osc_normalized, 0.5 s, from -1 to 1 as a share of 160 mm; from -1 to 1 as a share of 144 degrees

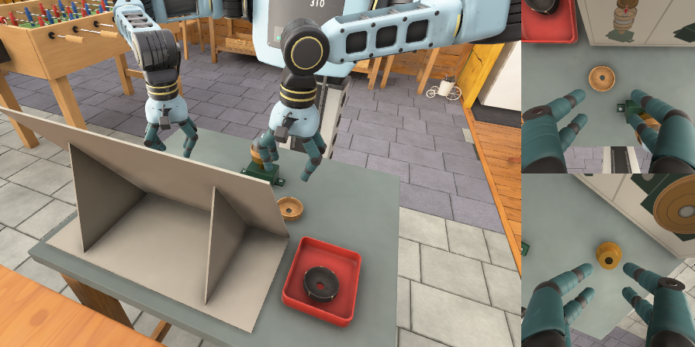R 490 -146 73, -1 0 -100, 65 -76 0, 37, tips 18 -26 131, 19 27 131, -19 27 131, -19 -26 131. L 467 129 116, -1 0 -100, 10 -100 0, 56, tips 19 36 130, 19 -36 131, -19 -36 131, -19 36 131. Base. Camera 900 278 458, -70 -34 -63, -46 89 3

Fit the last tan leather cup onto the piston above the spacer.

[0.000, 0.000, 0.000, 0.000, 0.000, 0.000, 0.34, 0.000, 0.000, 0.000, 0.000, 0.000, 0.000, 0.000, 0.000, 0.000, 0.000, 0.000, 0.000, 0.038, 0.056, -0.288, 0.000, 0.000, 0.000, -0.01, 0.000, 0.000, 0.000, 0.000, 0.000, 0.000, 0.000, 0.000, 0.000, 0.000, 0.000, 0.000, 0.000, 0.000, 0.000]
